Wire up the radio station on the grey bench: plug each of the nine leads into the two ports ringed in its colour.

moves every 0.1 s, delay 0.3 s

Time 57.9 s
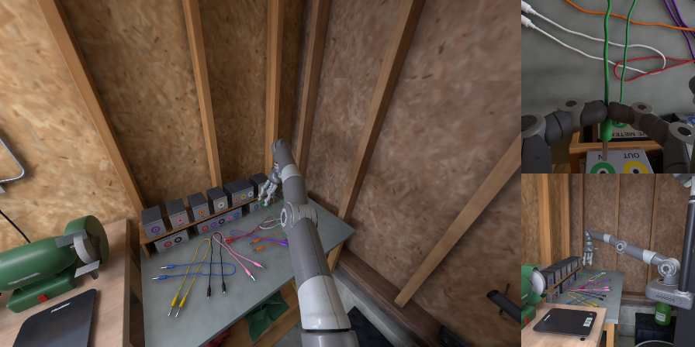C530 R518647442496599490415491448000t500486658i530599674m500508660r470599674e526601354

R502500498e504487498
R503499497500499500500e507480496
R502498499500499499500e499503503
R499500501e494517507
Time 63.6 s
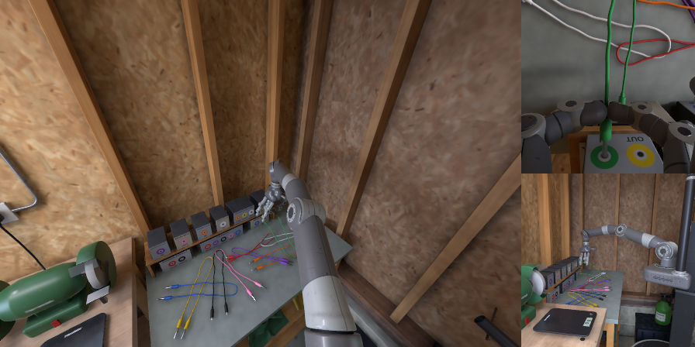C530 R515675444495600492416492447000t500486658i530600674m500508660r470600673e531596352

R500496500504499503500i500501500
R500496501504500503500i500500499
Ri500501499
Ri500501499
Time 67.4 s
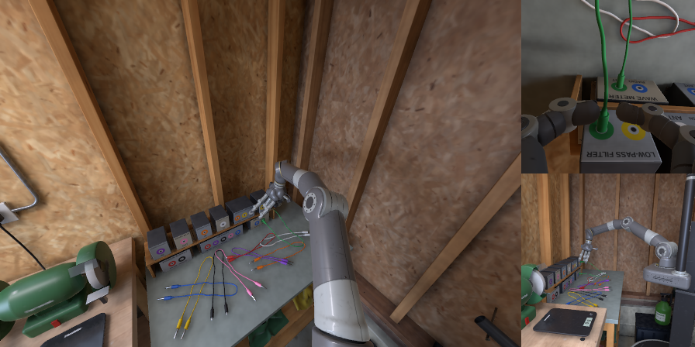C530 R513670446484598508421492440017t500479657i530624658m500519660r470625656e542581345

R466513469499496500500
R466517470499491500500
R467519471498484500500
R468521472496478500500
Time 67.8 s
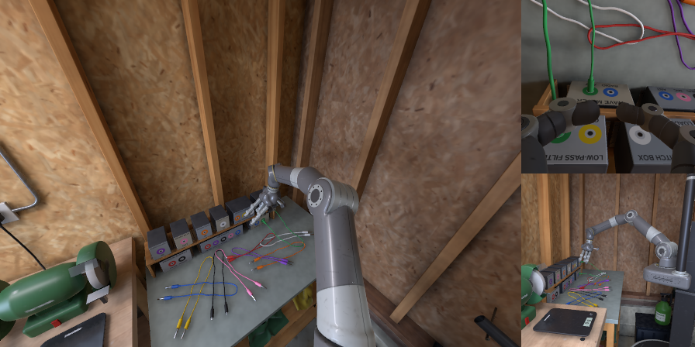C530 R501669433484598508420492440017t500479657i530625656m500519660r470625656e541569338

R468523473496475500500
R468524473496473499500
R468523472497473498500
R468523473497474498500
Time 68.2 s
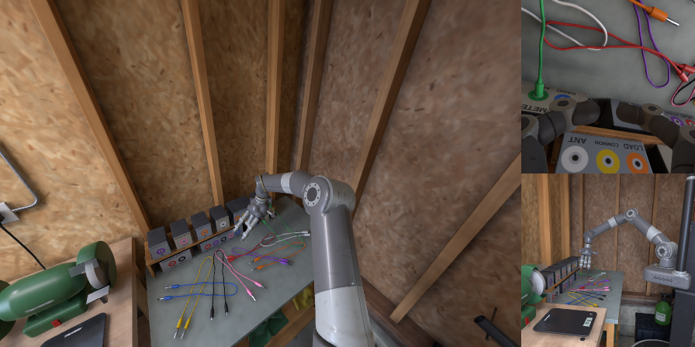C530 R486678419483599501437490423017t500479657i530625657m500519660r470625656e537568338

R469522473497475499500
R471519475498476499500
R476514479498481498500
R482510484499486498500
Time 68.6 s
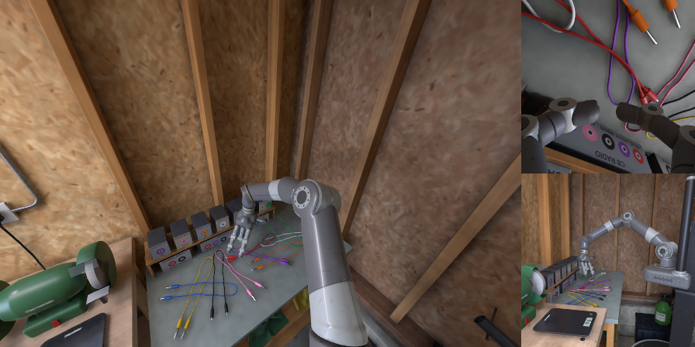C530 R472688407487599490473487405017t500479657i530625657m500519660r470625656e531574342

R491505492
R498501498500498500500
hold
hold
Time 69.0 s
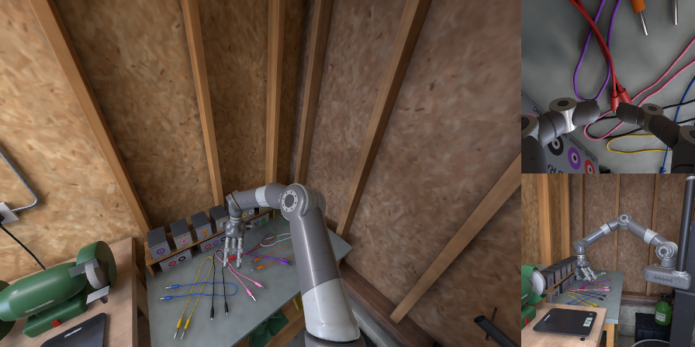C530 R462695397494599485503485401017t500479657i530625657m500519660r470625656e524578344

R491506496503499500500
R482513493507497500500
R478518491509496499500
R480518492508496499500
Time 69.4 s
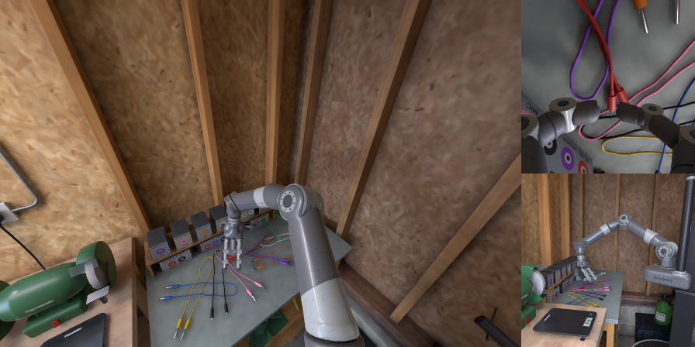C530 R461696396494599484505485401017t500479657i530625657m500519660r470625656e523578344

R488516495505497500500
R496514498503499500500
R501510499
R503507499
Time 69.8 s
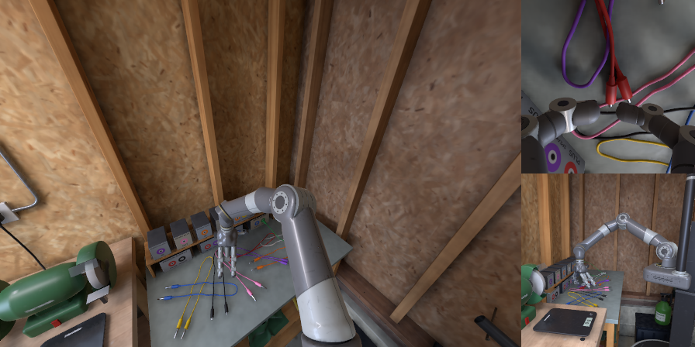C530 R454702394496600494509494401017t500479657i530625657m500519660r470625656e517578343

R508505501
R512502502m500500501
R513500501
R512499501
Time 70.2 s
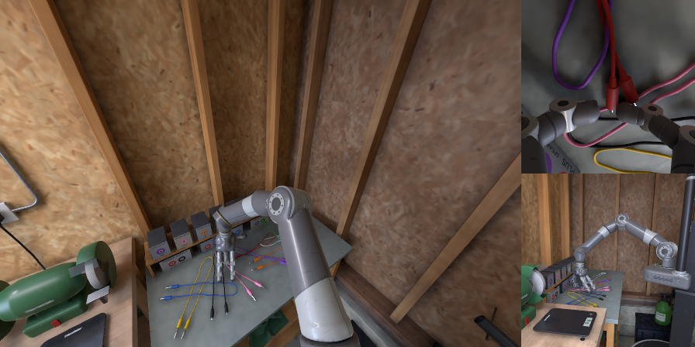C530 R452708393496600498511498401016t500479657i530625657m500518659r470625656e516579344

R512500501
R510500501
R506500501
hold
